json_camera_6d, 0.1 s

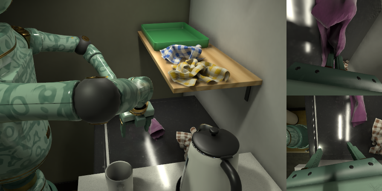R -30 130 889, -8 71 69, 93 -20 31, 80. L 25 99 1168, 70 63 33, 70 -69 -18, 5. Base. Camera 679, -1 -87 -48
{"right": {"position": [-0.030, 0.130, 0.889], "rotation": [-0.360, -0.671, 0.648, 0.929, -0.197, 0.313], "gripper": 0.080}, "left": {"position": [0.025, 0.099, 1.168], "rotation": [-0.118, -0.355, 0.927, 0.700, -0.692, -0.176], "gripper": 0.005}, "base": [0.000, 0.000, 0.000]}

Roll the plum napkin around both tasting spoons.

{"right": {"position": [-0.030, 0.130, 0.889], "rotation": [-0.361, -0.671, 0.648, 0.929, -0.197, 0.313], "gripper": 0.080}, "left": {"position": [0.025, 0.099, 1.167], "rotation": [-0.118, -0.353, 0.928, 0.700, -0.693, -0.174], "gripper": 0.000}, "base": [0.000, 0.000, 0.000]}
